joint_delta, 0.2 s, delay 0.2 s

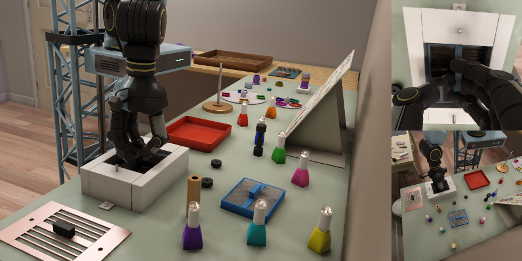R joints 23 32 -25 121 22 32 107, 449 -384 75, -3 0 -100, -99 -15 3, 6, tips 0 -14 175, 30 -2 173, 0 16 179, -30 1 174. Torso joints 483. Camera 921 -913 407, -49 79 -36, 84 54 6

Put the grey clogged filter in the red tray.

R485477482498484525512494t500516492i500500500m500482493r500500500
